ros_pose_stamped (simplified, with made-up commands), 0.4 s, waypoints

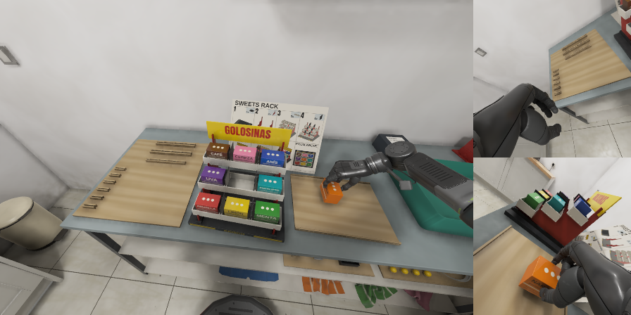R 516 -317 83, 2 21 -98, 7 98 21, 27, tips 15 17 124, 16 74 125, 6 44 68, -10 40 61, -21 40 55. L 167 479 292, 0 0 -100, -96 -29 0, 18, tips 13 -29 124, 21 -62 125, 4 -62 125, -10 -40 66, -22 -39 60. Base. Camera 86 8 611, 73 7 -68, 9 -100 0
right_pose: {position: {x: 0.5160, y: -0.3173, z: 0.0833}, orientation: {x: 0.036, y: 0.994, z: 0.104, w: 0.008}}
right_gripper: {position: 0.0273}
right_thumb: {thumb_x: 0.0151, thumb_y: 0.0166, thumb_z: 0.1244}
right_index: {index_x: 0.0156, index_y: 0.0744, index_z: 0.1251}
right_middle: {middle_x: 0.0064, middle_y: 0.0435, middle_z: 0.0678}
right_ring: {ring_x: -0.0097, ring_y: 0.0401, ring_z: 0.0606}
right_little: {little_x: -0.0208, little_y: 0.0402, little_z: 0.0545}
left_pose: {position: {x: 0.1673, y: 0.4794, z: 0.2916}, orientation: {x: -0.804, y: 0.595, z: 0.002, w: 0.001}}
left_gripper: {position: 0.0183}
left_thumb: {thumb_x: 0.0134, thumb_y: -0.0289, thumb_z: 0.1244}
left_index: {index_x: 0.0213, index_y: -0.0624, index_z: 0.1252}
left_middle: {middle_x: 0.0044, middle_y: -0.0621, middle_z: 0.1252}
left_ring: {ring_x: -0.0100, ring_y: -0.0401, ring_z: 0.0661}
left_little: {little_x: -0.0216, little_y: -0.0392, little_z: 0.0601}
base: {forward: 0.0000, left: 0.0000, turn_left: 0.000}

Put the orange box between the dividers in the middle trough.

right_pose: {position: {x: 0.5152, y: -0.3173, z: 0.0991}, orientation: {x: 0.036, y: 0.994, z: 0.103, w: 0.007}}
right_gripper: {position: 0.0123}
right_thumb: {thumb_x: 0.0171, thumb_y: 0.0409, thumb_z: 0.1191}
right_index: {index_x: 0.0180, index_y: 0.0523, index_z: 0.1192}
right_middle: {middle_x: 0.0065, middle_y: 0.0446, middle_z: 0.0638}
right_ring: {ring_x: -0.0097, ring_y: 0.0411, ring_z: 0.0576}
right_little: {little_x: -0.0212, little_y: 0.0412, little_z: 0.0512}
left_pose: {position: {x: 0.1671, y: 0.4796, z: 0.2915}, orientation: {x: -0.804, y: 0.595, z: 0.001, w: 0.001}}
left_thumb: {thumb_x: 0.0140, thumb_y: -0.0289, thumb_z: 0.1245}
left_index: {index_x: 0.0214, index_y: -0.0624, index_z: 0.1252}
left_middle: {middle_x: 0.0047, middle_y: -0.0625, middle_z: 0.1252}
left_ring: {ring_x: -0.0098, ring_y: -0.0402, ring_z: 0.0666}
left_little: {little_x: -0.0214, little_y: -0.0393, little_z: 0.0601}
base: {forward: 0.0000, left: -0.0001, turn_left: 0.000}
